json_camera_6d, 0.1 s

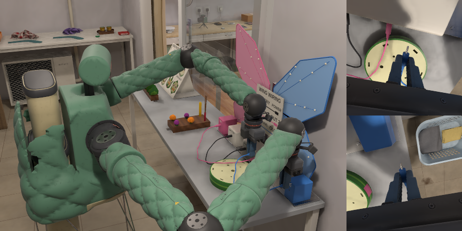R 390 239 1262, 2 91 41, 32 38 -87, 10. L 316 149 1461, 2 91 41, 32 38 -87, 11. Base. Camera 859, -2 -91 -41
{"right": {"position": [0.390, 0.239, 1.262], "rotation": [0.948, -0.153, 0.281, 0.318, 0.383, -0.867], "gripper": 0.010}, "left": {"position": [0.316, 0.149, 1.461], "rotation": [0.948, -0.150, 0.280, 0.317, 0.384, -0.867], "gripper": 0.011}, "base": [0.000, 0.000, 0.000]}

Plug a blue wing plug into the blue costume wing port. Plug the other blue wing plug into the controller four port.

{"right": {"position": [0.388, 0.242, 1.270], "rotation": [0.948, -0.152, 0.281, 0.318, 0.383, -0.867], "gripper": 0.000}, "left": {"position": [0.318, 0.156, 1.459], "rotation": [0.948, -0.150, 0.280, 0.317, 0.384, -0.867], "gripper": 0.000}, "base": [0.000, 0.000, 0.000]}
